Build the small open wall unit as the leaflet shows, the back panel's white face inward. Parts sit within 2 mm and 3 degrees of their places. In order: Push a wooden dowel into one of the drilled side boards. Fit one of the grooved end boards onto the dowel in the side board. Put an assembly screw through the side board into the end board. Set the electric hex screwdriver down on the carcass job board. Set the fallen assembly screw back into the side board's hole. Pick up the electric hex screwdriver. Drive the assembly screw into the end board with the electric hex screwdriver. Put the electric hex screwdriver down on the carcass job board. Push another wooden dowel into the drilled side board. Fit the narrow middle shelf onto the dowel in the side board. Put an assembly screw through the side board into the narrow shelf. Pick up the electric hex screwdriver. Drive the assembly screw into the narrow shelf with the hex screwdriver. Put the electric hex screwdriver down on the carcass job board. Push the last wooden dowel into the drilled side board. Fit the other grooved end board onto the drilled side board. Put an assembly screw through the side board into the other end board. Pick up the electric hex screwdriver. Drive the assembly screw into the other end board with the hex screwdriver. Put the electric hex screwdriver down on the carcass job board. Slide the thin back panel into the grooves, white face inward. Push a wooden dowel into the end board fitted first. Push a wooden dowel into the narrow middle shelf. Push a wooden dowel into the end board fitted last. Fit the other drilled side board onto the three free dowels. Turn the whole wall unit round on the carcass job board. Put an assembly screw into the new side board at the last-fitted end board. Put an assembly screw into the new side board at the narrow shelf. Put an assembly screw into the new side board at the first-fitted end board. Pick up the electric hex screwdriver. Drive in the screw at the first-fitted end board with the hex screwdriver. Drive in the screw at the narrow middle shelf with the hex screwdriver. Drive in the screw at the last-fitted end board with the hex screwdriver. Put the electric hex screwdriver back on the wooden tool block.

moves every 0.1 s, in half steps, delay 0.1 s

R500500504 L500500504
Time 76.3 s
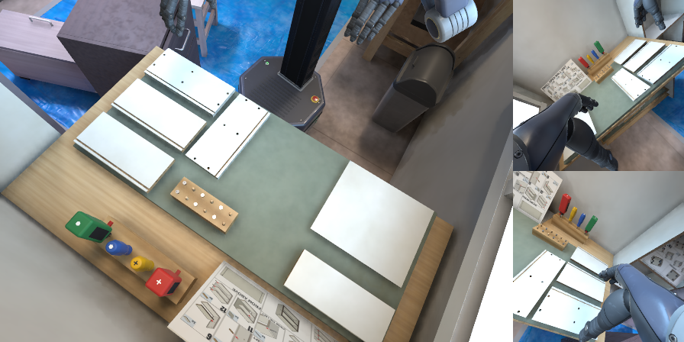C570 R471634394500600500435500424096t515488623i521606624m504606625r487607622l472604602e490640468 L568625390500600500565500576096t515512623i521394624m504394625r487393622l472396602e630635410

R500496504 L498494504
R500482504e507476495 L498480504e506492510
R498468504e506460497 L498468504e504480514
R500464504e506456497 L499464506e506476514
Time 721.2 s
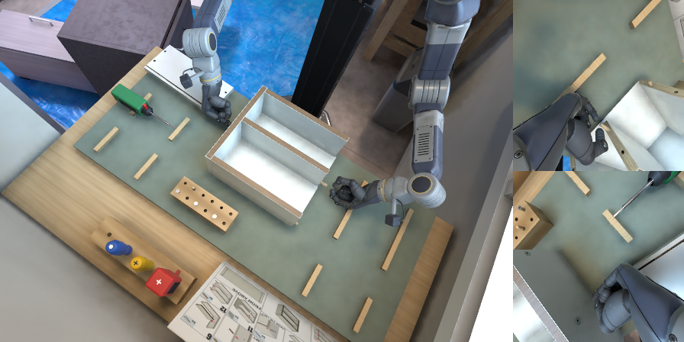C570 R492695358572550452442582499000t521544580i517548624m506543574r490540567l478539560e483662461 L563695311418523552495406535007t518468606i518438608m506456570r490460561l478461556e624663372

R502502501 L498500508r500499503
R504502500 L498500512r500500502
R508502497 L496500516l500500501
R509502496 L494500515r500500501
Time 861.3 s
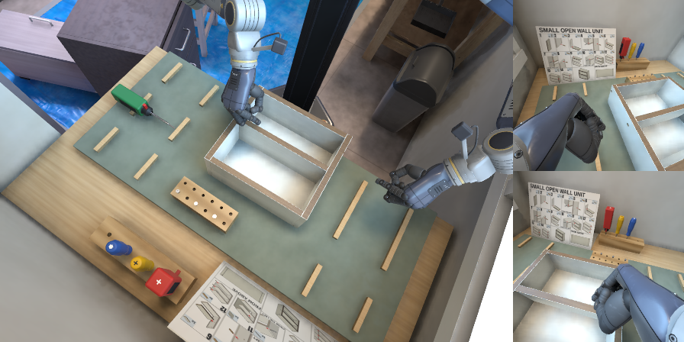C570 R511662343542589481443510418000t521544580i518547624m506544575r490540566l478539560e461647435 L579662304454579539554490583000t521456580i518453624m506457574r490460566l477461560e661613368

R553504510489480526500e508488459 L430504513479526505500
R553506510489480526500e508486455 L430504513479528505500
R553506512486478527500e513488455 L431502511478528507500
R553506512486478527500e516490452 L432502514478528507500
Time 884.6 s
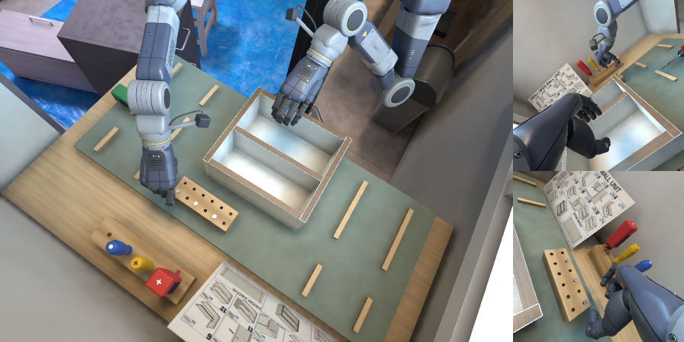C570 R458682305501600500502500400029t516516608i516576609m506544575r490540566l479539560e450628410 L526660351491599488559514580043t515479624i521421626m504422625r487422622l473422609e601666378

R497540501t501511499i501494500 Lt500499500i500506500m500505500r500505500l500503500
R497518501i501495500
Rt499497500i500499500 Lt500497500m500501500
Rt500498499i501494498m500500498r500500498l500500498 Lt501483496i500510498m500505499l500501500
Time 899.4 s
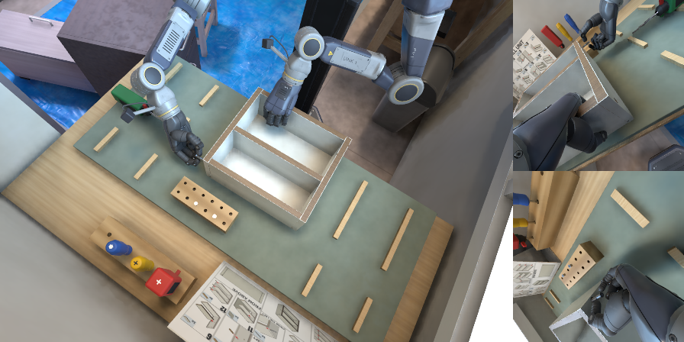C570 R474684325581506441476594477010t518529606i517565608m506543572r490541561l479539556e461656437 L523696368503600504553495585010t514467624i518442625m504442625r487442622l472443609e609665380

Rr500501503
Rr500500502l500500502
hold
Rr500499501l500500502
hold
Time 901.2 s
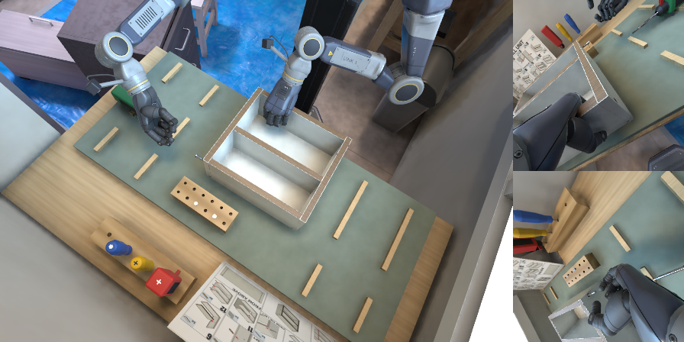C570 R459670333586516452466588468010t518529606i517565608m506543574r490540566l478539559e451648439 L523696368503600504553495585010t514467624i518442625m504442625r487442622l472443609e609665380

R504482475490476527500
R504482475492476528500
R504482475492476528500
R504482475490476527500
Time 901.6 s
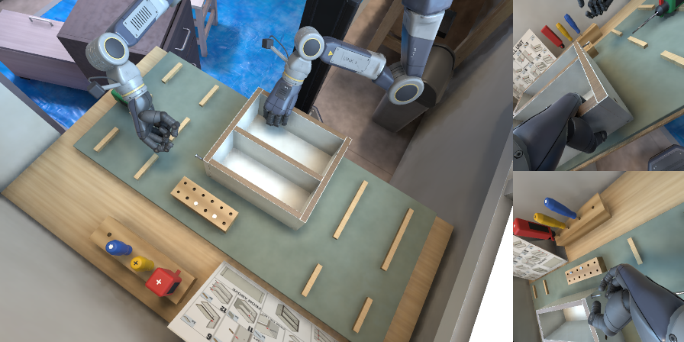C570 R460666328589532467456577455010t518529606i517565608m506543574r490540566l478539559e447642431 L523696368503600504553495585010t514467624i518442625m504442625r487442622l472443609e609665380

R504482475491476525500
R505482473493478526500
R507482474492478528500
R506484476490476527500e492464464
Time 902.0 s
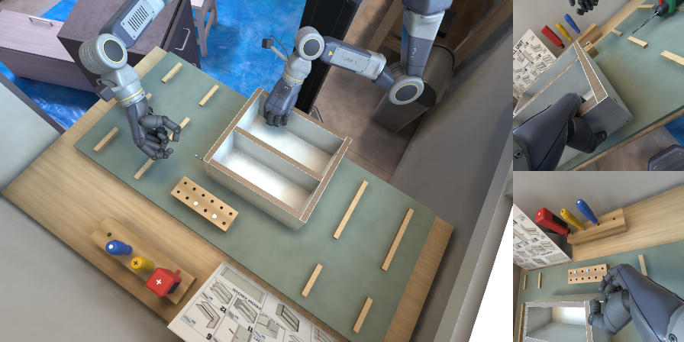C570 R462662322586548481451564442010t518529606i517565608m506543574r490540566l478539559e445635424 L523696368503600504553495585010t514467624i518442625m504442625r487442622l472443609e609665380

R506488476490476527500
R506492476490476527500
R506500476492476528500 Li501520492m500508497
R506504476492476528500
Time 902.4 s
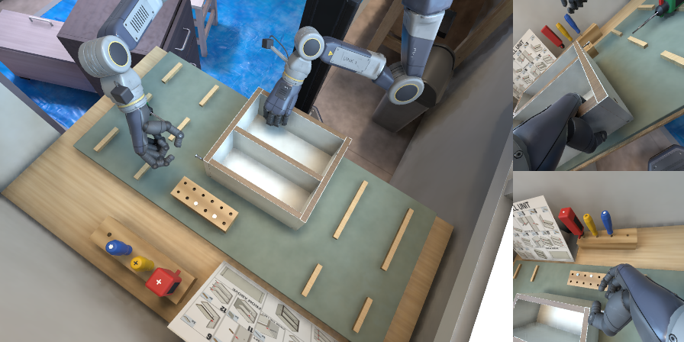C570 R464660317576564493451549428010t518529606i517565608m506543574r490540566l478539559e445629418 L523696368503600504553495585010t514467624i518442625m504442625r487442622l472443609e609665380

R508508477490476527500 Li503521491l502504499
R510510476491476525500 Li504522490
R508510477493478526500
R508510477490478527500
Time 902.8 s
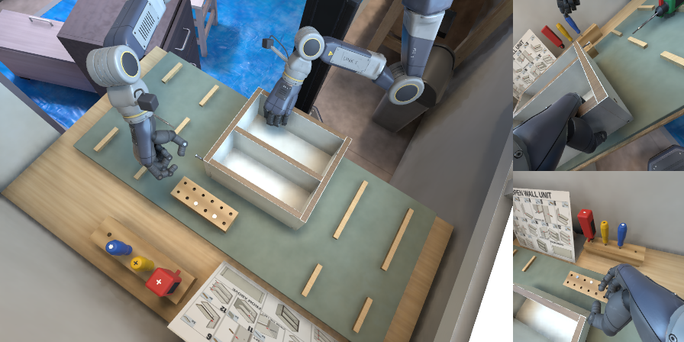C570 R465662312562578501458535416010t518529606i517565608m506543574r490540566l478539559e447626412 L523696368503600504553495585010t514468624i517443625m503442625r487442622l471444609e609665380

R508510477490476527500 Lt503467485i502520491m501507497r500503499l501503499
R508510477492476528500
R509510478490476527500 Li501518492
R508510480490476527500 Lt502467485i499516493l501504499
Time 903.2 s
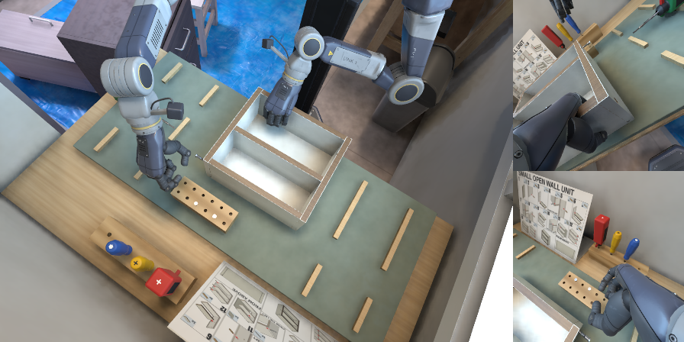C570 R467664307544590505468521408010t518529606i517565608m506543574r490540566l478539559e449623407 L523696368503600504553495585010t515468624i522443625m504442625r487442622l472444609e609665380

R508510480492476528500
R509512478490476527500e515482472 Li498515494
R508514480490476527500
R508520481491478525500
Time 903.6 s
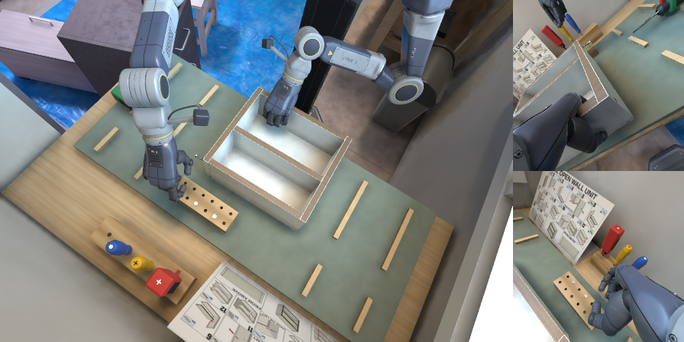C570 R469667302523597505483509402010t518529606i517565608m506543574r490540566l478539559e451621403 L523696368503600504553495585010t515468624i522443625m504442625r487442622l472444609e609665380

R507538483493480521500
R507558486494482520500
R506578489494486515500
R503586490495490513500
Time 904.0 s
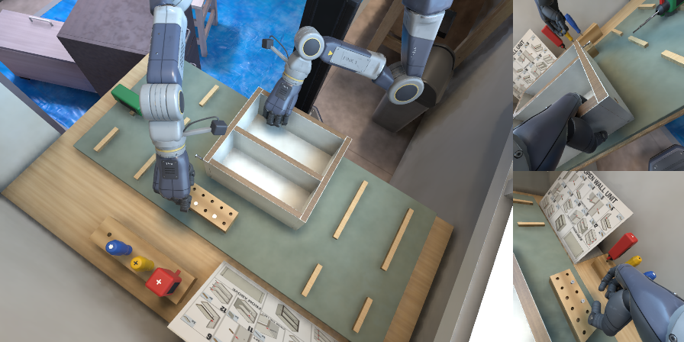C570 R470676298506600502498502400010t518529606i517565608m506543574r490540566l478539559e456625401 L523696368503600504553495585010t515468624i523443626m504442625r487442622l472444609e609665380

R501570494497494510500
R501546498497496505500
R500524500
hold
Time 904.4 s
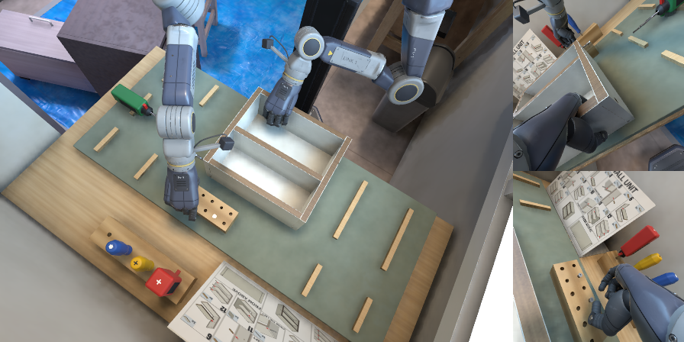C570 R471689296500600501502501400010t518529606i517565608m506543574r490540566l478539559e460629400 L523696368503600504553495585010t515468624i523443626m504442625r487442622l472444609e609665380

hold
Li497516493l502505498
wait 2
R496512503 Li499517492m500508496l502504499
R495524502
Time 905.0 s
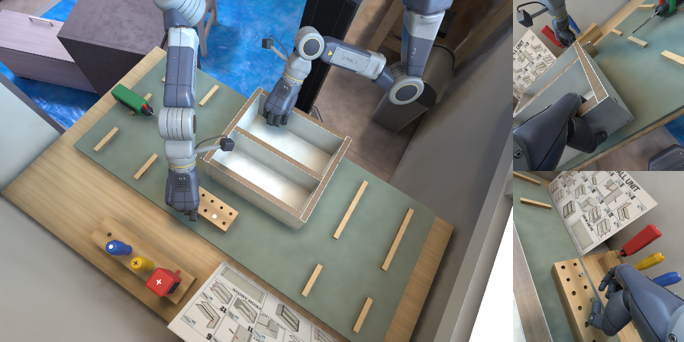C570 R471690296500600500502500400010t518529606i517565608m506543574r490540566l478539559e460629400 L523696368503600504553495585010t515468624i521443625m504442625r487442622l472444609e609665380

R495532502
R496532503 Li497516494m501507497
R499524502
R499516502
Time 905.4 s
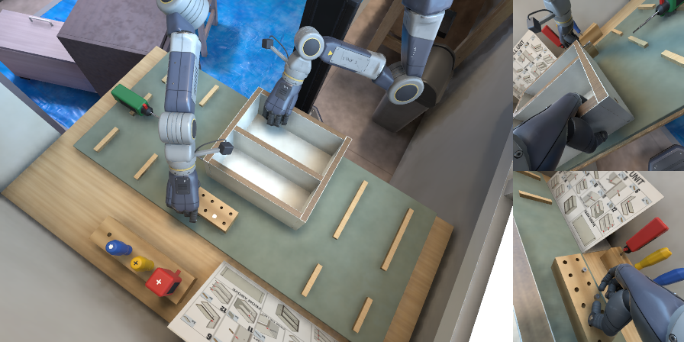C570 R470696296500600500502500400010t518529606i517565608m506543574r490540566l478539559e462631400 L523696368503600504553495585010t515468624i522443625m504442625r487442622l473444609e609665380

Re506492489 Li498517492
hold
Ri500500501
hold
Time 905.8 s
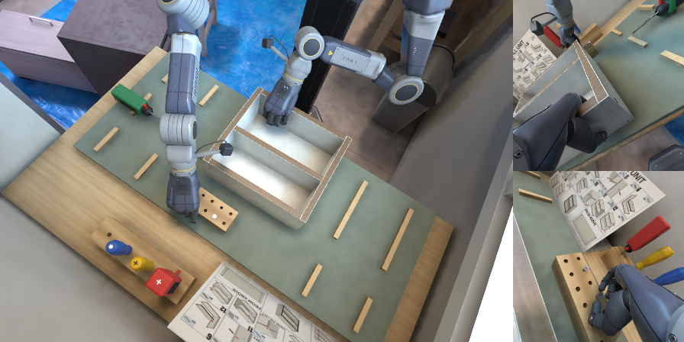C570 R470696296500600500502500400010t518529606i518565607m506543574r490540566l478539559e462630399 L523696368503600504553495585010t515468624i521443625m504442625r487442622l472444609e609666380

Rt500504500i500497501
Rt500505500i500496501
R498510504
Ri500496500
Ri501496500
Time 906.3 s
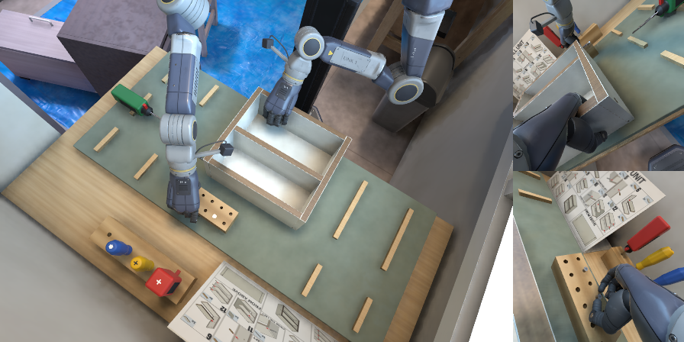C570 R470696296500600499502499400004t518534606i518561607m506543574r490540566l478539559e462630399 L523696368503600504553495585010t515468624i521443625m504442625r487442622l472444609e609666380

Rt500502500i500496500
Rt500502500i500496501
Rt500503500i500496501
Rt500499500i500500501
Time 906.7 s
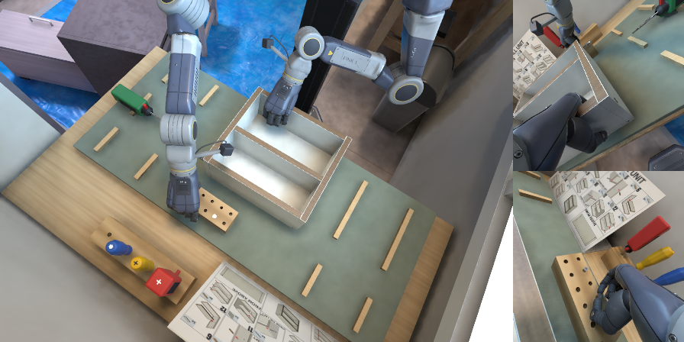C570 R470696296500600499502499400000t517535606i518558607m506543574r490540566l478539559e462630399 L523696368503600504553495585010t515467624i521443625m504442625r487442622l472444609e609666380

Rt500501499i500499499m500500499r500500499l501500499
Rt501503498i501497498m500500497r500500497l501500497
hold
Rt501504498m500500497r500500497l501500497
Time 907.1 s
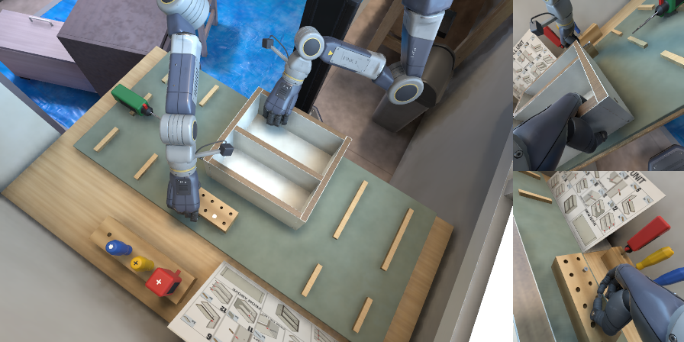C570 R470696296500600500502500400000t518536605i519557606m507543572r491540564l479539557e462630399 L523696368503600504553495585010t515468624i521443625m504442625r487442622l472444609e609666380

Rt500503499i500497500m500500497r500500497
Rm500500497l501501498
Rm500500497r499500497l500500498
R497506505t500503499i500497499m500500497l500500498
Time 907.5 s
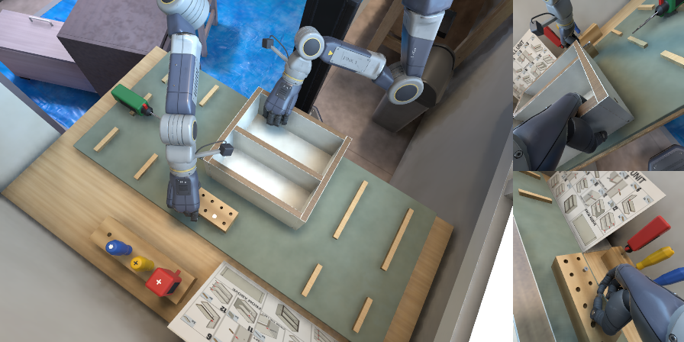C570 R470696296500600500502499400000t518536605i519556606m507543568r491540561l480540555e462630399 L523696368503600504553495585010t515468624i521443625m504442625r487442622l472444609e609666380

R497504505m500500497r500501497l500500498
R496496503m500500497l500501498
R497488501t501503499m500501498r500501498
R497480501i501497499r499501499l500501499
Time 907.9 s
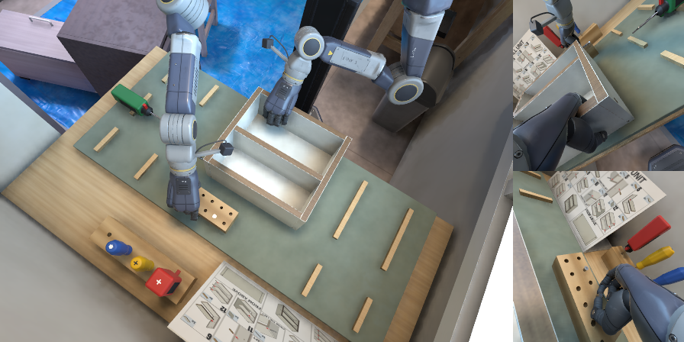C570 R470695296500600500502500400000t517537605i519556606m507543564r490541557l479540552e461630400 L523696368503600504553495585010t515468624i521443625m504442625r487442622l472444609e609666380

R497476501m500501499l500501499
R497472501t500502499i500498500m500501500r500502500l500501500
R499472502t500501500i500499500m500500502r500501501l500500501
R499472502m500500503r500500502l501499502
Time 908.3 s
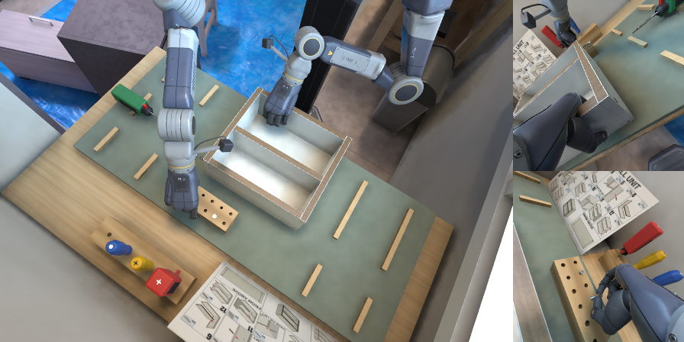C570 R470689296500600500502500400000t518537606i519555607m507545563r490542557l478541551e459628400 L523696368503600504553495585010t515468624i521443625m504442625r487442622l472444609e609666380

R498472504501500498500m500499503r500499502l501499502
R493472512503504495500t500502499m500500502r500499502
R490472524503508490500
R487472538505514482500
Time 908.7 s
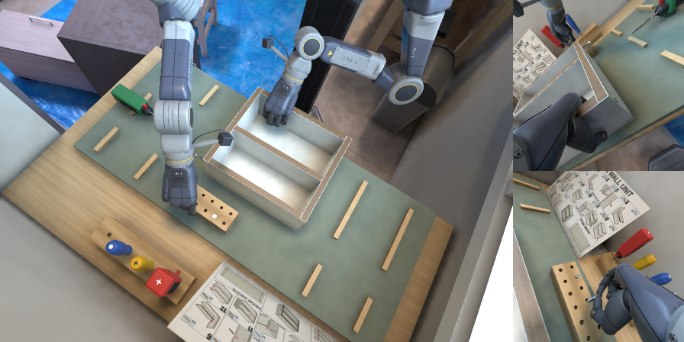C570 R469683298503600501500501400000t518537606i519556607m507544567r490541559l479540554e455627403 L523696368503600504553495585010t515468624i521443625m504442625r487442622l472444609e609666380

R484474552508520477500
R481474558509522475500e469500538
R481474562510524473500i500497499l500500501
R481474562510524472500t501503499l500501500
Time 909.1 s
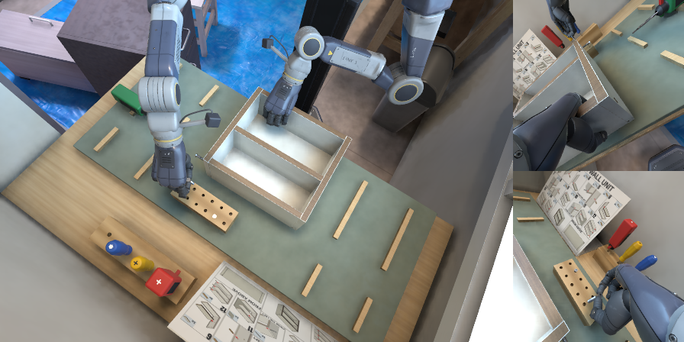C570 R467677308517598504487506401000t518537606i519556607m507544567r490541560l479540554e449628411 L523696368503600504553495585010t515468624i521443625m504442625r487442622l472444609e609666380

R481474562510524472500m500500499r500501499
R479474561510524472500t501504498i501497498m500500498r500501498l500501498
R481476562510522472500i501496498m500500497r500501498
R484478560510522473500r500501498l500500498
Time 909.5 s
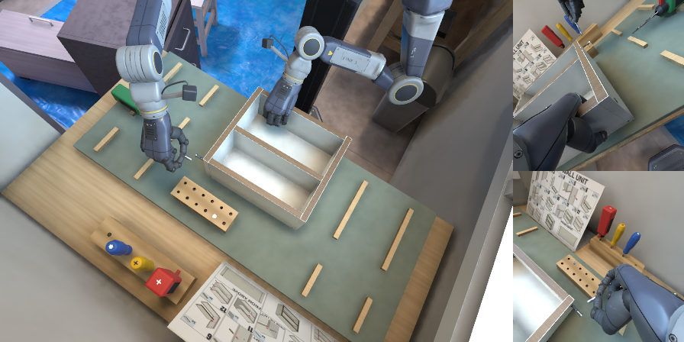C570 R464670322538592505471518406000t518537606i519555607m507544566r490542559l478541553e443631422 L523696368503600504553495585010t515468624i521443625m504442625r487442622l472444609e609666380

R486482556511524474500m500501498r500501498e490506536
R493494548512524473500e496508529
R498506538510522472500e503516524
R505514530510522473500t500503499i500497499e509522521
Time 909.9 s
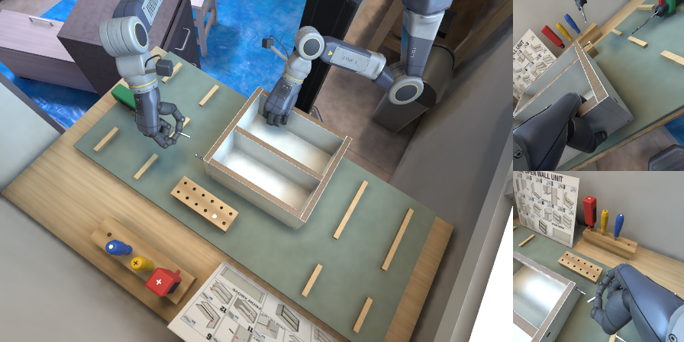C570 R462665334557582503459532414000t518537606i519555607m507545563r490543557l478541551e441634433 L523696368503600504553495585010t515468624i521443625m504442625r487442622l472444609e609666380

R511520526510524473500t500502500i500499500m500499501r500500501l501500501e513524518 Lt502468486i499518493m501508496r501503500l501505498
R512522524510524473500t500501500m500499503r500499502l501500502
R511522526510522473500m500499503r500499503l501499502
R508520527510522473500m500500503l500499502 Li498517493r500504499
